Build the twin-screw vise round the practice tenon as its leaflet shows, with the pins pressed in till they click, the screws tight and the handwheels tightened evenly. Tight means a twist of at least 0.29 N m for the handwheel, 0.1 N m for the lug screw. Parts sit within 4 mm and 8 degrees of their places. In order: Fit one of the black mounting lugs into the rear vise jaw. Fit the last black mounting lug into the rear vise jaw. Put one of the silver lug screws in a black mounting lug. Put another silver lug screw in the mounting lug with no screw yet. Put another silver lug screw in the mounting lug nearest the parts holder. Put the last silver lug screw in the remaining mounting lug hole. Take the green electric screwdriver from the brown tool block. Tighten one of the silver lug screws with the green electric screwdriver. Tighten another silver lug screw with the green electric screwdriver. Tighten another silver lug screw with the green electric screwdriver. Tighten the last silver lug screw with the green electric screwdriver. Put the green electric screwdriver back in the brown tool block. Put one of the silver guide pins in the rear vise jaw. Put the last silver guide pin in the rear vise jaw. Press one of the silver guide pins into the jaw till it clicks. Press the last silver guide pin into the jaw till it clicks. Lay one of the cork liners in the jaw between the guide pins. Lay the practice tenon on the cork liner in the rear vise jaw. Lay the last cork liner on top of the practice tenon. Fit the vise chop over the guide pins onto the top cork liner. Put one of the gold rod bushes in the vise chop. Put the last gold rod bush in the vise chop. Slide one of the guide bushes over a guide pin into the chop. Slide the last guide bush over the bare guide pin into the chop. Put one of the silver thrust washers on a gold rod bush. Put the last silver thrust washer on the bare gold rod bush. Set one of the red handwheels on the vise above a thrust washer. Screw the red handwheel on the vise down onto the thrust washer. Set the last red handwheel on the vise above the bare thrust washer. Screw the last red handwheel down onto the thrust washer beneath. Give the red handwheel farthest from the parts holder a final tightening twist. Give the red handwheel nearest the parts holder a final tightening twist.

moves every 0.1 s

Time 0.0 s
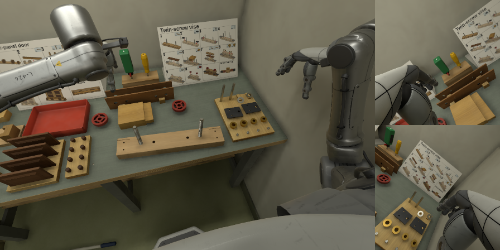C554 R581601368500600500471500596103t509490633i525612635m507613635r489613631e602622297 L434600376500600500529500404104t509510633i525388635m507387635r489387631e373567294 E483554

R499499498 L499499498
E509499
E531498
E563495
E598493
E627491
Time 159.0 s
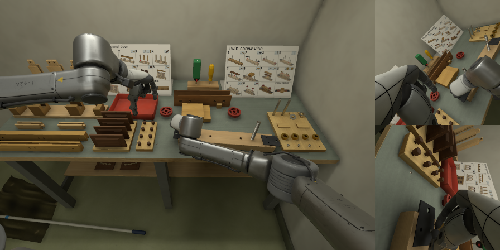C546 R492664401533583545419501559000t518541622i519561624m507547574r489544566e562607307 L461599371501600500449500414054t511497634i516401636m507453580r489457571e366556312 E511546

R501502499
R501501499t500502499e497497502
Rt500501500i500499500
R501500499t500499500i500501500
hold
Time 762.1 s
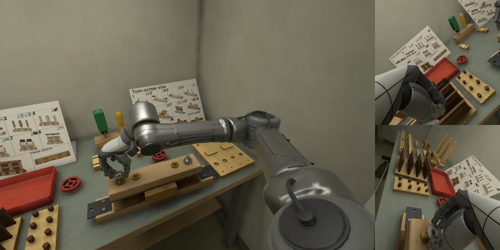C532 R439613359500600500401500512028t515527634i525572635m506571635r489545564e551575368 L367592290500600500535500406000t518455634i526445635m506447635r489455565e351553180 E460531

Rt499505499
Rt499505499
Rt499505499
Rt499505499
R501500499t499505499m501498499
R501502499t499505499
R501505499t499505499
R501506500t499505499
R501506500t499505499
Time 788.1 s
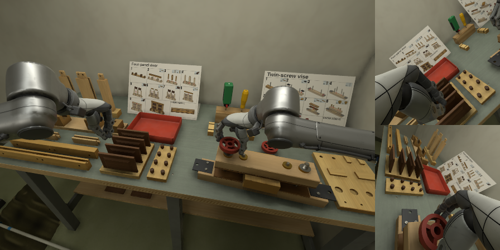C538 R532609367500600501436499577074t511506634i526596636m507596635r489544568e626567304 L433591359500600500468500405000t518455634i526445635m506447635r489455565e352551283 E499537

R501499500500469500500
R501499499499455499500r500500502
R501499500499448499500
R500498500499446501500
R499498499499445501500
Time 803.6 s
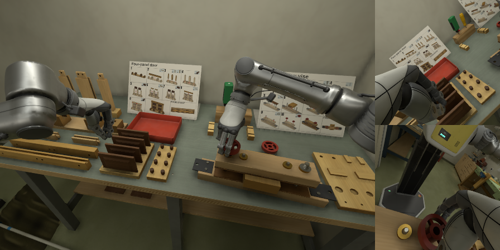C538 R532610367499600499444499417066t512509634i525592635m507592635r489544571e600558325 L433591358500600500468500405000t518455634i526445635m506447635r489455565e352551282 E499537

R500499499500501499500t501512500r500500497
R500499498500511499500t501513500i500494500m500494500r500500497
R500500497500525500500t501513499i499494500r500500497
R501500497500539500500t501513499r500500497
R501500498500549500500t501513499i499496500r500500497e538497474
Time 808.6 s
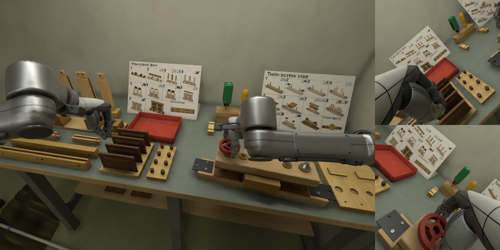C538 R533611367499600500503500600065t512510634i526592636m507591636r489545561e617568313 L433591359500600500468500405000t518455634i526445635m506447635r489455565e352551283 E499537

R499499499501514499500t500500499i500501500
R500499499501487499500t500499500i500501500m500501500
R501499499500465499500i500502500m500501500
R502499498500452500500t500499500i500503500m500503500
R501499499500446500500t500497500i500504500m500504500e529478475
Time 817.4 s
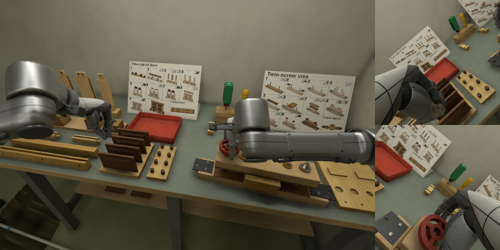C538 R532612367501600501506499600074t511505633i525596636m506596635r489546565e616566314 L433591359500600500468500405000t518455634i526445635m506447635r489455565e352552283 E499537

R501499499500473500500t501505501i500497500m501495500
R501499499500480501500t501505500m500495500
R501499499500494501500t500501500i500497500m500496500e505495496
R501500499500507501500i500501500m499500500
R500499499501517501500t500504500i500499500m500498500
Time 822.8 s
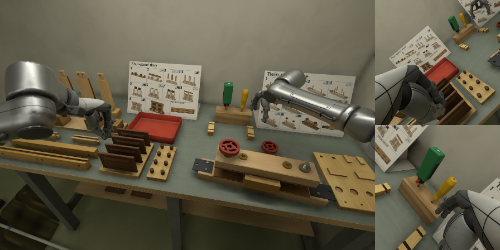C538 R579620430500600500487500599085t510500634i526601635m507602635r490543571e608565320 L433591358500600500468500405000t518455634i526445635m506447635r489455565e352552282 E499537

B500501499
B500508493
B501521482
B502536470
B502548459
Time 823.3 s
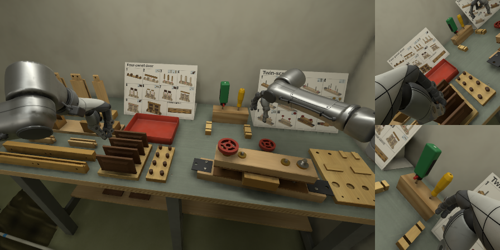C538 R578620430500600500487500599085t510500634i526601635m507602635r490543571e607565320 L432590359499600500468500405000t518455634i526445635m506447635r489455565e350552282 E499537

B503557451
B504562447
B504563446
B504559449
B503551456
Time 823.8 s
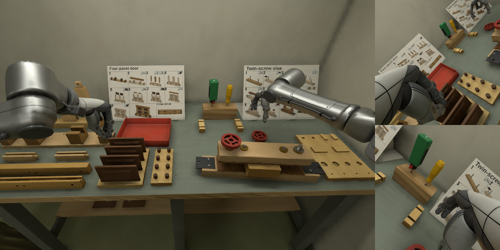C538 R579619430500600500487500599085t510500634i526601635m507602635r490543571e609565320 L433591359500600500468500405000t518455634i526445635m506447635r489455565e353552283 E499537

B502539467
B501525479
hold
hold
hold
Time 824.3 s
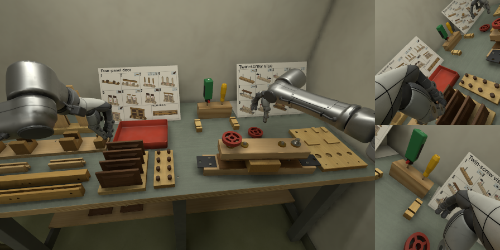C538 R579620430500600500487500599085t510500634i526601635m507602635r490543571e609565319 L433591359500600500468500405000t518455634i526445635m506447635r489455565e353552283 E499537

hold
hold
hold
hold
hold
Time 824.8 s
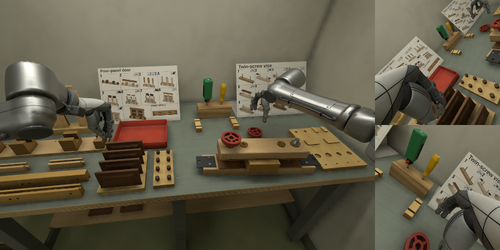C538 R579619430500600500487500599085t510500634i526601635m507602635r490543571e609565320 L433591359500600500468500405000t518455634i526445635m506447635r489455565e352552282 E499537

R501507498
R500515497
R500522497
R500523497
R500520497
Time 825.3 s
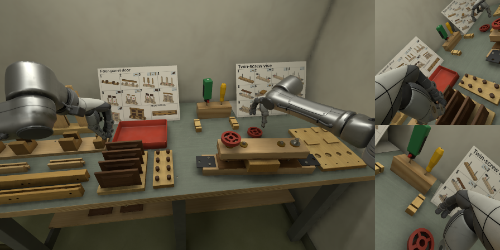C538 R579627429500600500487500599085t510500634i526601635m507602635r490543571e608569319 L433591359500600500468500405000t518455634i526445635m506447635r489455565e352552282 E499537

R500515497
R500508497
hold
hold
hold
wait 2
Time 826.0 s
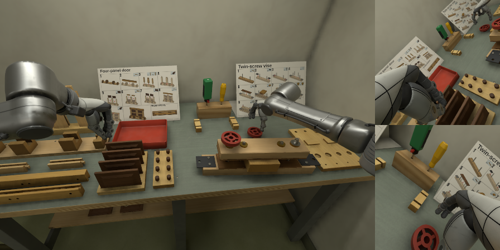C538 R579632429500600500487500599085t510500634i526601635m507602635r490543571e608572319 L433591359500600500468500405000t518455634i526445635m506447635r489455565e352552282 E499537

R502506500
R504513500
R505519500
R504520500
R503521500
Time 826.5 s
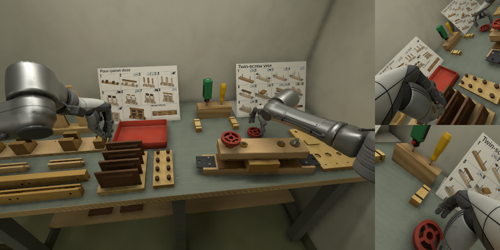C538 R580640429500600500487500599085t510500634i526601635m507602635r490543571e606575319 L433591359500600500468500405000t518455634i526445635m506447635r489455565e352552282 E499537

R502519499
R500516499
R500513498
R500507498
R500502499
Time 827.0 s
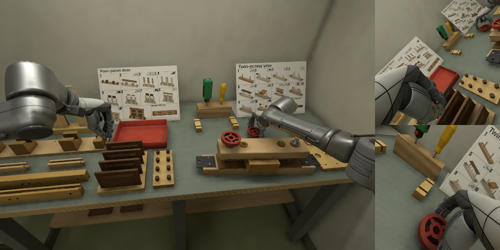C538 R581647429500600500487500599085t510500634i526601635m507602635r490543571e604580319 L433591358500600500468500405000t518455634i526445635m506447635r489455565e352552282 E499537

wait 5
R499498498
hold
hold
R500499499
hold
Rt501504500i500495500m500496500
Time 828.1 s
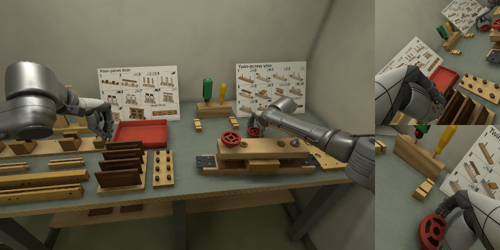C538 R580647430500600500487500599085t510500634i526601635m507602635r490543571e604580319 L433591359500600500468500405000t518455634i526445635m506447635r489455565e352552282 E499537

Rt501506500i500493500m500495500
Rm500495500
Rt501506500i500494500m500495500
Rt501505500i500494500m500495500
Rt501505500i500494500m500495500
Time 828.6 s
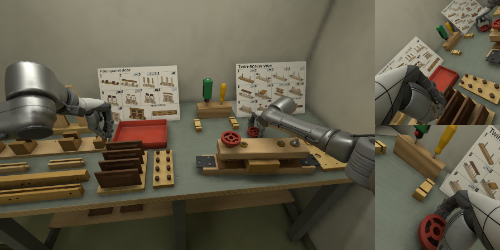C538 R580647430500600500487500599068t512508634i526592635m507594635r490543571e604580319 L433591358500600500468500405000t518455634i526445635m506447635r489455565e352552282 E499537

Rt500501500i500499500m500495500
Rm500495500
Rt500505500i499497500m500499500
Rt501514499i499493500m500495499r500500497
Rt501523499i499489500m500492499
Rt501524498i499488500m499490499r500500497
Rt501524497i499487499m499489498r500500497
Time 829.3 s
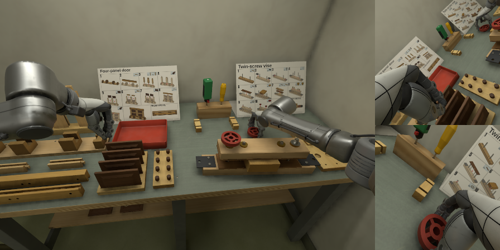C538 R580647430500600500487500599064t512511634i526590635m507591635r490543569e604580319 L433591359500600500468500405000t518455634i526445635m506447635r489455565e352552282 E499537

Rt501523497r500500497
Rt501523497m500489498r500500497
Rt501523497r500500497
Rt501524497r500501497
R500495499t501524497r500501497
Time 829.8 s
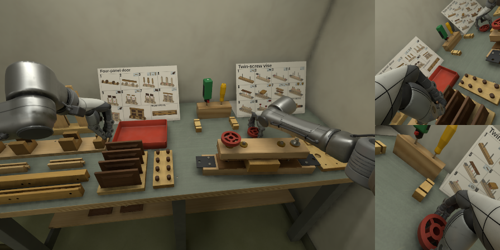C538 R580647430500600500487500599063t512511634i526590635m506591635r490544564e604580319 L433591359500600500468500405000t518455634i526445635m506447635r489455565e352552282 E499537

R500488499t501523497
R500478499t501523497r500501498e503486501
R500470498t501523497
R501461498t501523497r499501499
R500453498t500523497r499502499
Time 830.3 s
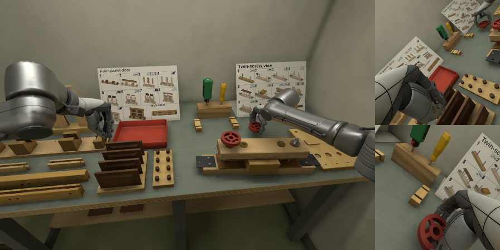C538 R580636429500600500487500599063t512511634i526590635m507591635r489545561e607573319 L433591358500600500468500405000t518455634i526445635m506447635r489455565e352551282 E499537

R502447496t500523497
R502446491500499500500t500523497
R504453486500494500500t500523497
R505463484500487500500t500523497
R507473482500482501500t500523497
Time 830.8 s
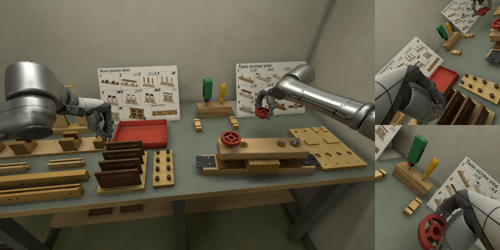C538 R582613425501600501479499598063t512511634i526590635m507591635r489547560e615562315 L433591358500600500468500405000t518455634i526445635m506447635r489455565e352552282 E499537

R508478480499481501500t500523497e512485492
R509480478499480500500t500523497e512487490
R509480477500480500500t500523497e512487490
R508481476500480500500t500523497e511491489
R509481475499481500500t500523497
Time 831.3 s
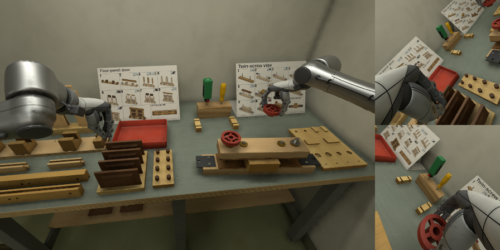C538 R585604416500600501450499587063t512511634i526590635m507591635r489547560e623555308 L433590358500600500468500405000t518455634i526445635m506447635r489455565e352551282 E499537

R509482475499480501500t500523497
R509485474499480501500t500523497
R508488475500480501500t500523497
R509490476499480500500t499523497
R509492476499480500500t499523497
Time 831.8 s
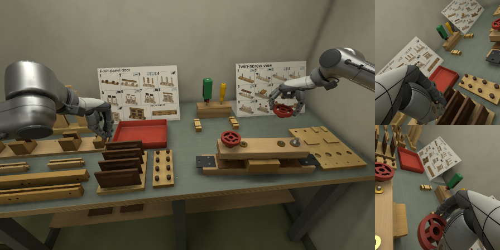C538 R590597403500600501422499562063t512511634i526590635m507591635r489547560e628553303 L433590359500600500468500405000t518455634i526445635m506447635r489455565e352551282 E499537

R508493477499480500500t499523497
R508495476499480500500t499523497
R508497476499480500500t499523497
R509498476499480500500t499523497m501490499e501500500
R508499476500481500500t499523497e500499500 Le500500502
